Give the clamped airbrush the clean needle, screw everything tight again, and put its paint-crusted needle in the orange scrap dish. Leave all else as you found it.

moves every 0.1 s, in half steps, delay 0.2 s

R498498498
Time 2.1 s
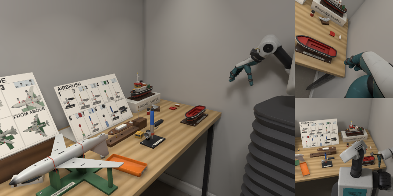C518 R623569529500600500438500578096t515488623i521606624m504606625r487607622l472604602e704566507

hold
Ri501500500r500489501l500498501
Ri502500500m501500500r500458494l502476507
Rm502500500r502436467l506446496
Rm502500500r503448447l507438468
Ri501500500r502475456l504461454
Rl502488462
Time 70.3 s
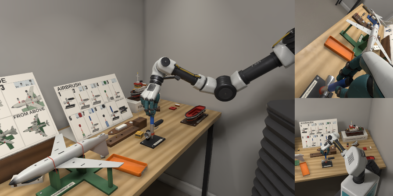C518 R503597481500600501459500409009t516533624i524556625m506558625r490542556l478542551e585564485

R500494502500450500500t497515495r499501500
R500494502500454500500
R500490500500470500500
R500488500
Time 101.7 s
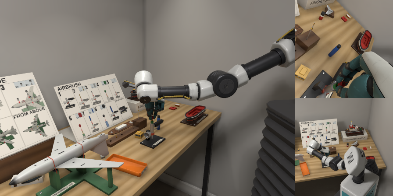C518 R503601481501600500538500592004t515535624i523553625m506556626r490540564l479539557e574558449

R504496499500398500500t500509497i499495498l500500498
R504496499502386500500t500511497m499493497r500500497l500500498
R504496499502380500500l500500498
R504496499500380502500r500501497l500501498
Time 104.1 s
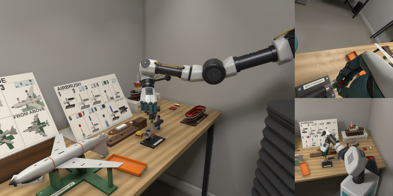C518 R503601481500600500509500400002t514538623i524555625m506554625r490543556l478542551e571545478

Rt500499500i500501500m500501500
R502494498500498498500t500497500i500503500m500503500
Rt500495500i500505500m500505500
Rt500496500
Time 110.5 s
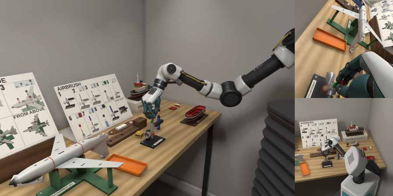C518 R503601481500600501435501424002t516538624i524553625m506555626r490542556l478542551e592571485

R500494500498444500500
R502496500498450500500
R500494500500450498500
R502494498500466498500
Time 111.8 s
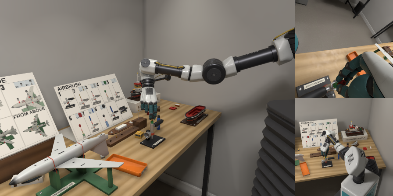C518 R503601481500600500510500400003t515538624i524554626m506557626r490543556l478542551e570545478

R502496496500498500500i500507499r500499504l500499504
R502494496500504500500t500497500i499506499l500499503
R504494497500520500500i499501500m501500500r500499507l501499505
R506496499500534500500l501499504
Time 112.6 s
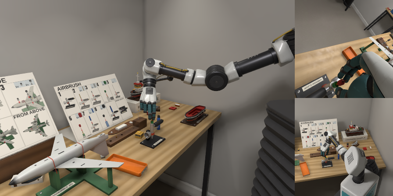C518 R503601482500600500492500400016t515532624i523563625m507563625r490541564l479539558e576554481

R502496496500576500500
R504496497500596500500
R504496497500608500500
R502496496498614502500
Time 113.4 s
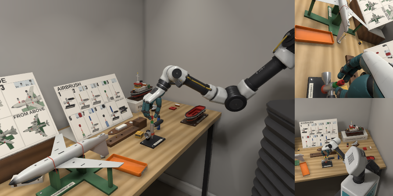C518 R503601481500600500406500467016t515532624i523563625m507562625r490540566l479539559e599579480

R500498496502620498500
R500498496502620498500
R500496496502622498500
R500496496502622498500
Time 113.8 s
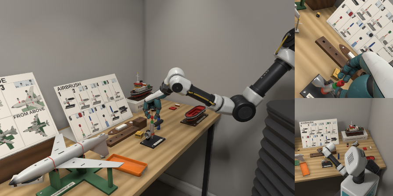C518 R503601481500600499412500548016t515532624i523563625m507562625r490540566l479539559e598582461

R500496498502618498500
R500496498502610496500
R502494498502572498500
R502492498502532498500
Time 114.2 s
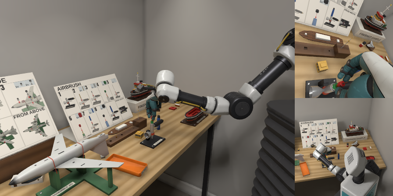C518 R503601481499600499485501599016t515532624i523563625m507562625r490540566l479539559e583569449

hold
hold
hold
Rt500504500i500495500m500495500
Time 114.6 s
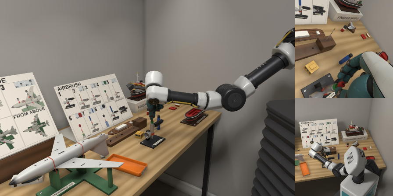C518 R503601481500600500508500600016t515532624i523563625m507562625r490540566l479539559e580566449

hold
Rt500504500i500494500m500494500
Rt500499500i500494500m500494500
R504496499i500494500m500494500
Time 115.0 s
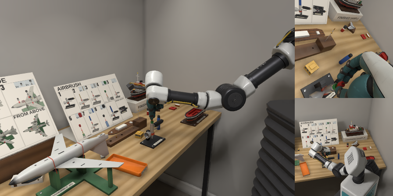C518 R503601481500600500508500600009t515534624i523559626m507558626r490540566l479539559e580566449

Ri500494500m500499500
Rt500505499i500499499m499498498
Rt500510498i499498498m499496497r500500497l500500498
R500498496500476500500t500508498m499497498l501500497
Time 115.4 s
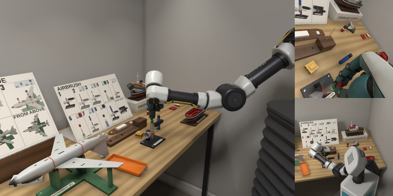C518 R503601481500600500507500600006t515533624i524553626m507555626r490540566l479539559e580566449

R502498498500432500500t500507498i499497498m500497498r500500497
R504496499500396502500t500507498m500496498r500500497l501501497
R504496499500382502500t500508498i499496499m500495498r500500497
R504496499500380500500t500509497l500500498
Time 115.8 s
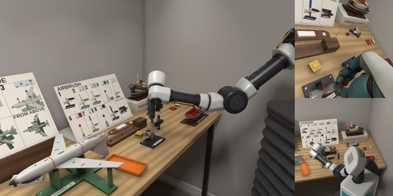C518 R503601481501600500478500598003t515535624i523553625m506555625r490540563l479539557e588574450

R504496500500380500500t500510497i499495498m500494498r500500497l500500498
R502496500500380500500t500511496i499494497m500494497l500500498
R502496500500380502500r500501497l500501498
R504496500500380502500l500501498
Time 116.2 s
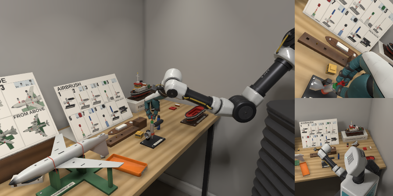C518 R503601481501600500414501550003t516536624i524554625m506554625r490540560l479540554e598582462

R504496500498380500500i498495498r500501498
R502496500498380500500
R502496500498382500500
R502496502498384500500t499510497r499501499l500501499
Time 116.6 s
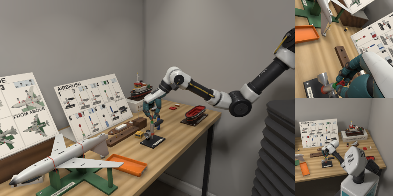C518 R503601481500600501402501480002t516536624i524554625m507554625r490541557l478541552e600581476

R502494502498388500500
R502494502498398500500
R502494502498420500500
R502496500498438498500
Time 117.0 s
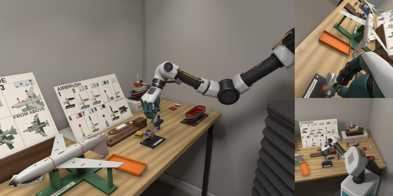C518 R503601481500600501446501416003t516536624i523554625m507554625r490542556l478542551e589569485

R502496500500448498500
R502494500500450500500
R504494500500460500500
hold
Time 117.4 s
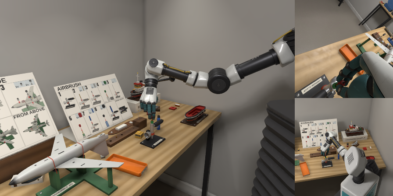C518 R503601481500600500491500400003t516537624i523554625m507554625r490542556l478542551e577555481

R504496500502494498500
hold
hold
R502494500500500498500t498507497i499495498m499495498r500501500
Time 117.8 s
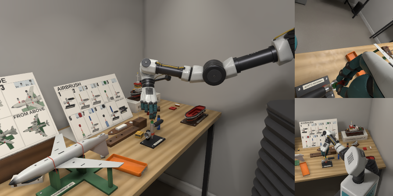C518 R503601481499600500509500400002t516537624i524555625m507555625r490542556l478542551e571546478

Rt499502499i500498499m500498499
R504494499500498500500t500499500i500501500m500501500r500499500
R504496499t500496500i500503500m501503500r500499500
R504496499500498498500t500495500i500504500m500505500
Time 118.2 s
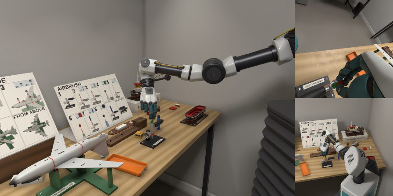C518 R503601481500600500510500400003t516537623i524555625m506555625r490543556l478542551e570545478

R504496499502500498500
R504496497502514500500t500499501i499502500
R504496497500530500500
R506496499500540500500t500501500
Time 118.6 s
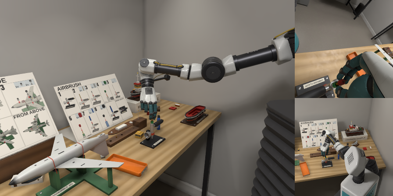C518 R503601482500600500511500401012t516532624i524560625m507560625r490542556l478542551e570543478

R506494499500542500500i500501500m500502500r500499502l500499502
R504496497500544500500t500499500r500500503l500498504
R502496496500552500500i500501500r500499503l500499503
R502498498500574500500i500501500r500501504l501498503
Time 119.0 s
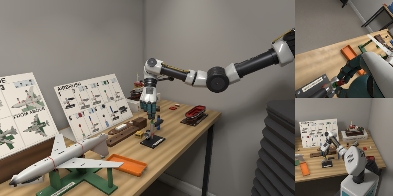C518 R503601482500600501487501401013t516533624i523561625m506561625r490541556l478542551e578557482

R504498497498592500500r500499505l501498503
R504498497498606500500l501498503
R504496497500614502500r500499503l501500502
R502496496500618502500t499499500r500500502l501500502
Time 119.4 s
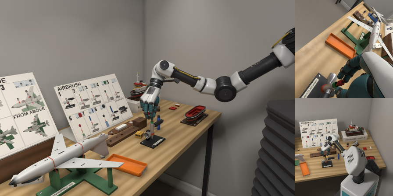C518 R503601481501600501443501418015t516532624i523562625m506562625r490541562l478539555e590569485

R501496494500620500500r500500502
R499496496500620500500
R500498496502620500500r500500501l500501501
R502498498502620498500
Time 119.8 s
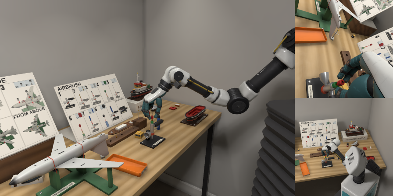C518 R503601481500600499401500484016t515531624i523562625m506562625r490540565l479538558e600581476

R500498496502620498500
R499496496502620498500
R500498496502622498500
R500496496502622498500
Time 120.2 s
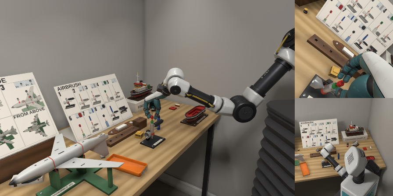C518 R503601481499600499421500561016t515531624i523562625m506562625r490540566l479539559e597582458

R500496496502614496500
R502494496502580496500
R504492499502538498500
hold
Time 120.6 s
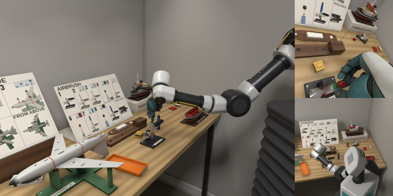C518 R503601481500600500499500600016t515531624i523562625m506562625r490540566l479539559e581567449

hold
hold
Rt500505500i500495500m500495500
hold
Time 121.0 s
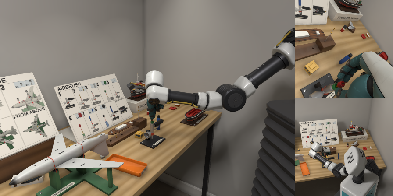C518 R503601481500600500508500600016t515531624i523562625m506562625r490540566l479539559e581566449

Ri500495500m500495500
Ri500494500m500495500
Rt500499500i500495500m500495500
Ri500494500m500497500
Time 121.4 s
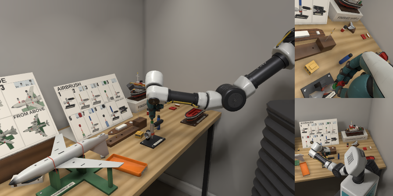C518 R503601481500600500507500600008t515534624i523558625m506558625r490540566l479539559e580566449

Rt501505499i500499499m500498499
Rt501511497i499498498m499497498r500500498l500500498
Rt502516495i499496498m499495497r500500497
Ri499495498l501500497
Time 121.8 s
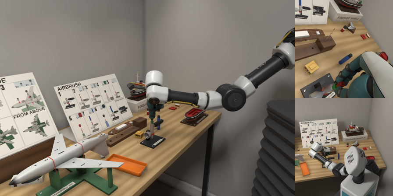C518 R503600481500600500507500600006t515533625i524553626m507555626r490540566l479539559e580566449

R502496500500482500500t501513496i499494498m500494497r500500497
R502496500500440500500r500500497l501501498
R502496500500402500500l500500498
R504496500500386502500i498495498r500500497l500500498
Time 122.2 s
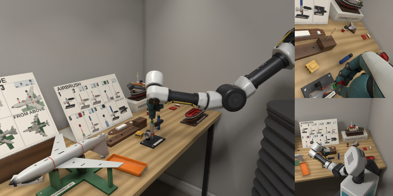C518 R503601481500600500498500600002t515537624i524553625m506555625r490540562l479539556e584570449

R504496500500380502500
R502496500500380500500r500501497l500501498
R502496500500380500500
R502496500500380502500
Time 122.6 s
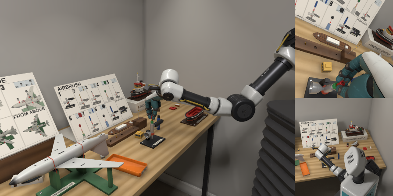C518 R503601481500600499437501577002t515537624i524554625m506554625r490540560l479540554e594579454

R502496500500380502500r500501498l500501498
R502494500500380500500
R502494500498380500500
R502496500498380500500t500512496i498493497r499501499
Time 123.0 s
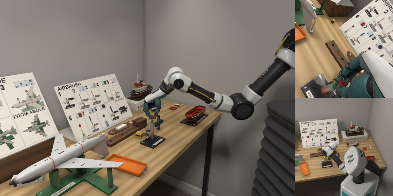C518 R503601481500600501400500495002t516537624i524554625m506554625r490541557l478541552e600581475

R502496500498382500500
R502494500498386500500
R502494500498396500500
R502494500498416500500
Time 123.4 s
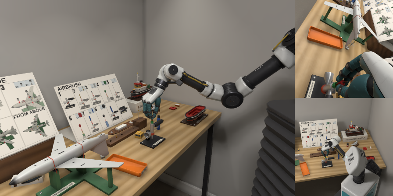C518 R503601481500600501436501424002t515537624i524554625m506554625r490542556l478541551e590569485

R502494498498434498500
R502494498498446498500
R502494500500448498500
R504492499500458498500
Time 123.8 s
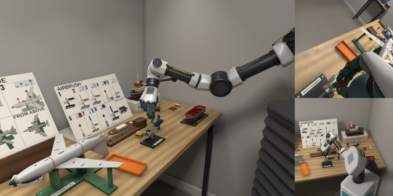C518 R503601481499600500481500402002t515538624i524555625m506554625r490542556l478541551e580559483

R504488497500476498500t499510496m500495498r500501500
R504486499
R504486499
R506488497
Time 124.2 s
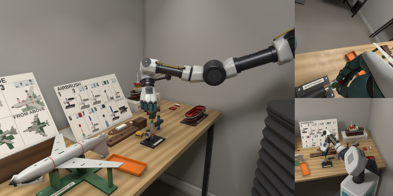C518 R503600481500600500508500400002t515538624i524555625m506554625r490542556l478541551e571546479

Rt502511497i499493498
hold
hold
hold
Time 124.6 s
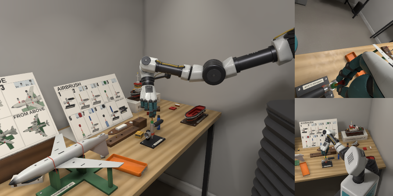C518 R503599481500600500509500400002t514538624i524554625m506555625r490543556l478541551e571546479

hold
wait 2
R506494497
hold
hold
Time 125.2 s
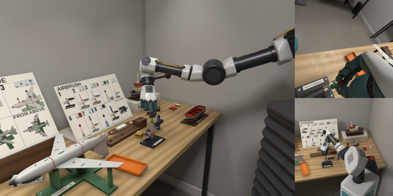C518 R503599481500600500509500400001t515538624i525554626m506554625r490543556l478541551e571546479

hold
R502478498500516500500
R502460496500532500500
R502454484502540502500
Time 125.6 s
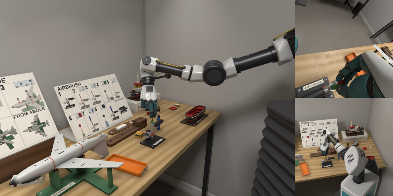C518 R503598481500600500509500400001t515538624i525554626m506554625r490543556l478541551e571547479

R500460466500542500500
R497470443500542500500
R491482424500542500500
R489504408500540500500
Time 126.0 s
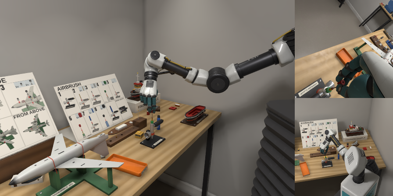C518 R503591479500600500484500401001t515538624i525554626m506554625r490543556l478541551e578557482

R488520402500540500500
R488538402500542500500
R489550410500542502500
R494572433500542502500
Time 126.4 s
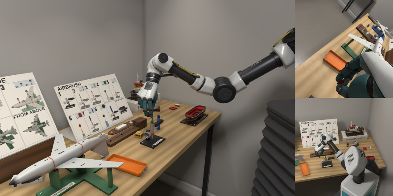C518 R500591462501600500457501410001t515538624i525554626m506554625r490543556l478541551e582566472

R497590461500540502500
R500604484500540500500
R503608494500542500500
R502608498502542500500
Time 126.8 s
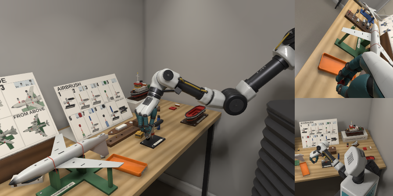C518 R498605448500600500433500426001t515538624i525554626m506554625r490543556l478541551e589575459

R502598500502540502500
R502568500502540502500
R502536500502540502500
R502516498502538502500
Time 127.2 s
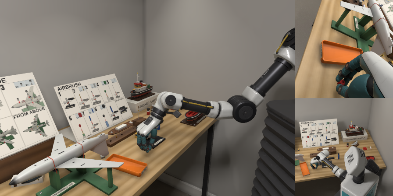C518 R498627448501600499415500448001t515538624i525554626m506554625r490543556l478541551e596581454

R504512499502532500500
R502506498500520500500
hold
hold
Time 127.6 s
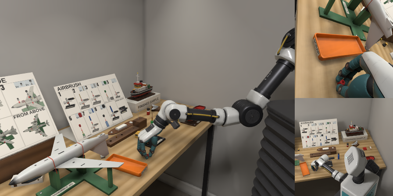C518 R498633447500600500404500473001t515538624i525554626m506554625r490543556l478541551e600583449

hold
Rt500506498i499497499m500497499
Rt500501500i500501500m500499500
Rt500498500i500502500m500502500
Rt500496500i500505500m500505500
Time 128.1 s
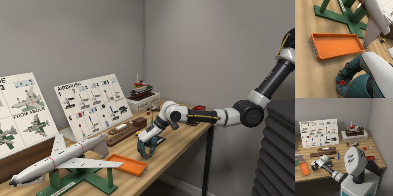C518 R498633448500600499403500475002t515538624i525554626m506555625r490543556l478541551e600583449

Rt500491500i501511500m500511500r500499502l500499501
Rt500490500i501512500m500511500r500500504l501498505
Rt500490500i500511500m500509500r500499503l500499504
R504500499t500492500i498507500m500505500r500498506l500499503
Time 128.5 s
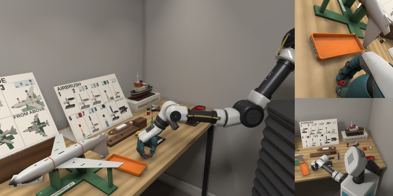C518 R498633448500600500403500475014t515532624i525561625m506562625r490542557l478541551e600583449

R504484499500498500500r500498505l500500502
R502452498500494500500t500503500i499499500m500500499r500499506l501499505
R500416498502490500500t500513498i499494499m500495499r500500501l501500503
R500392498502490500500t501519496i499491498m500492498r500501497l501501499
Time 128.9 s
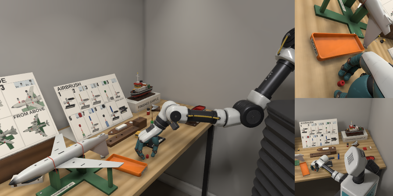C518 R498632448500600500403500475030t515524624i524569625m506568625r490540563l478539555e600583449

R502382498500490500500t500500501i500499500m500500501r500500501l500500501
R502378498500490500500t500501500i500498500m500499500r500500501l501500500
R503380506500490498500t499494502i501503501m500501501r500499503l500499502
R505384521500490498500t500495501i501500501m500500501r500500501l500500501
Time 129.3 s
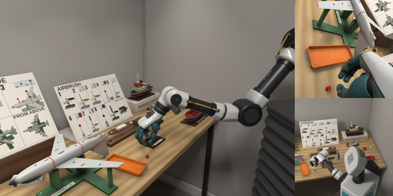C518 R498611448499600500405499468013t516535623i523564624m506564624r490540564l479539558e596581450

R508404549500490500500m500501501
R512438580500490500500
R517468605500490498500t500499500
R520482615498490498500
